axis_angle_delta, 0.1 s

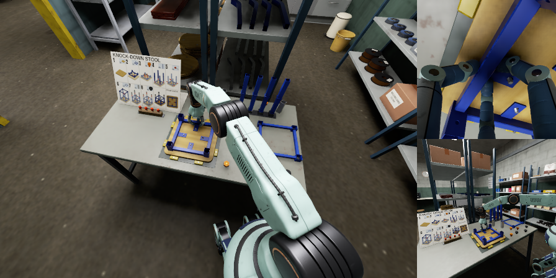R 654 133 35, -3 2 -100, -90 43 4, 23, tips 0 -18 145, 18 10 146, -17 11 147. Base. Camera 42 195 783, 54 -12 -84, -21 -98 0

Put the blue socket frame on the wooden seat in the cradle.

position: 0.0 0.1 -0.1; gripper: 0.8; thumb: 0.0 1.9 -1.0; index: -2.6 -1.4 -1.7; middle: 2.6 -1.5 -1.7
base: 0.0 0.0 0.0
